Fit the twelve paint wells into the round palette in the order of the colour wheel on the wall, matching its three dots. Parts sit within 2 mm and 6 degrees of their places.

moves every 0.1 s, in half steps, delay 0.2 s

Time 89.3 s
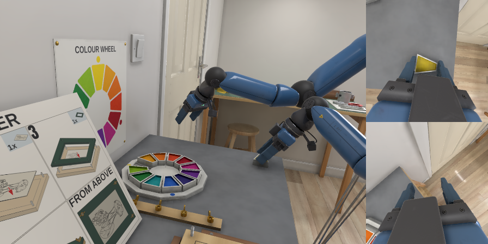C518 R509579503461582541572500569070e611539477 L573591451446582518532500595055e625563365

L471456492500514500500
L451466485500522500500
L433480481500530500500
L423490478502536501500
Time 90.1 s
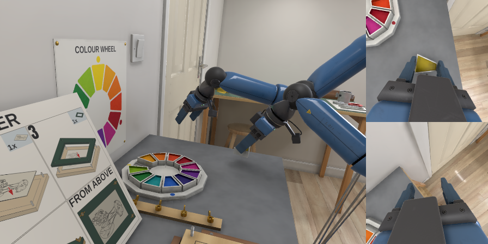C518 R509579503461582541572500569070e611539477 L553581445454582534560500580055e631564372

L418498475499538502500
L418498475500538500500
L418500475500536500500
L419500478497536500500
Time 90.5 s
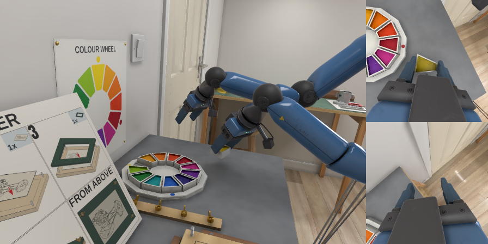C518 R509579503461582541572500569070e611539477 L535581440466582546580500560055e622565383

L419498478497538500500
L418498475499538502500
L418498475499536502500
L420498476500536500500
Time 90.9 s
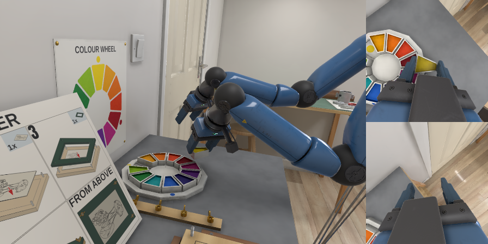C518 R509579503461582541572500569070e611539477 L517581435481582553594500534055e600563388

L419498478500536500500
L419498478499536502500
L420498476499536502500
L424500477499534502500
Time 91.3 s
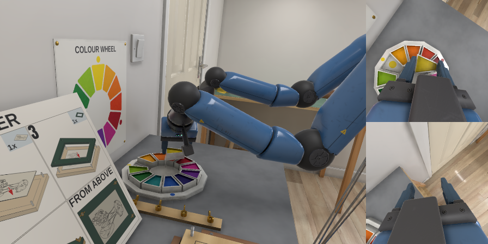C518 R508579503461582541572500569070e611539477 L499581430497582557600500506055e577555389

L430500479499532502500
L448504485499524502500
L467510490499514502500
L485510493499506502500
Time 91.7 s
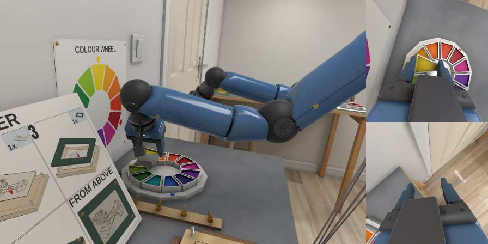C518 R508579503461582541572500569070e611539477 L483581425510582556598500482055e554538388

L497504498
L500502500
hold
hold
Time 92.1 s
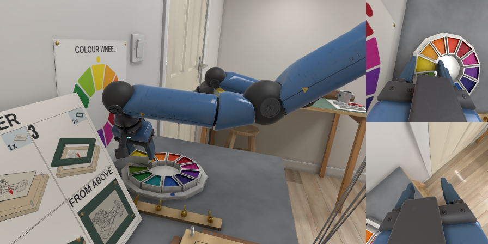C518 R508579503461582541572500569070e611539477 L477583423515582555596500472055e548530388

hold
hold
L502498501
L503498502
hold
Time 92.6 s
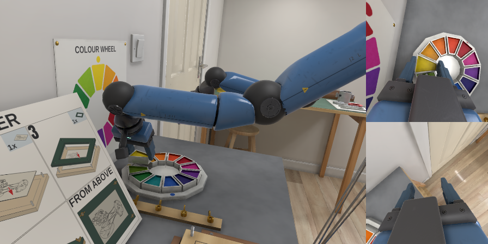C518 R508579503461582541572500569070e611539477 L477583423515583554596501473055e548530388

hold
hold
L500512497
L498522496
L500524497497500500500
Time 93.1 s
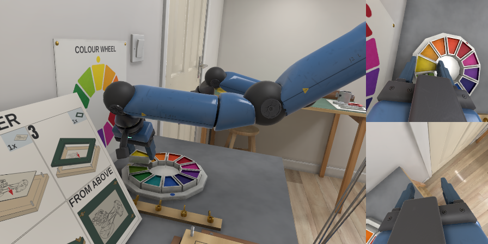C518 R508579503461582541572500569070e611539477 L477583424515583554596501473055e548531388

L500520497
L501518498500500500500
L500512500
L500506500
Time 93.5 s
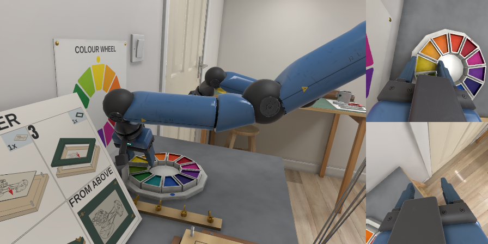C518 R508579503461582541572500569070e611539477 L477587423515583554596500472055e548530388

hold
hold
L501502498500500500515
hold
hold
